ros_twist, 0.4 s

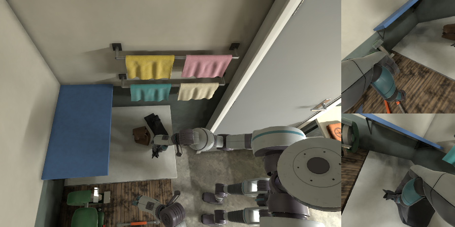R 626 -193 990, 19 17 -97, 96 -26 14, 0, tips 20 44 154, 25 65 155, 6 64 154. L 627 133 1041, 6 -1 -100, -98 16 -6, 62, tips 21 -17 153, 30 -99 154, 6 -99 154. Base. Camera 587 229 2227, -1 -49 -87, -99 -13 8

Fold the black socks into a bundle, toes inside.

right_twist: {linear: {x: -0.018, y: -0.087, z: 0.029}, angular: {x: 0.30, y: -0.16, z: -0.02}}
right_gripper: {position: 0.000}
right_thumb: {thumb_x: 0.000, thumb_y: 0.000, thumb_z: 0.000}
right_index: {index_x: 0.000, index_y: 0.000, index_z: 0.000}
right_middle: {middle_x: 0.000, middle_y: 0.000, middle_z: 0.000}
left_twist: {linear: {x: 0.000, y: 0.000, z: 0.000}, angular: {x: 0.00, y: 0.00, z: 0.00}}
left_gripper: {position: 0.062}
left_thumb: {thumb_x: 0.000, thumb_y: 0.000, thumb_z: 0.000}
left_index: {index_x: 0.000, index_y: 0.000, index_z: 0.000}
left_middle: {middle_x: 0.000, middle_y: 0.000, middle_z: 0.000}
cmd_vel: {linear: {x: 0.000, y: 0.000}, angular: {z: 0.000}}
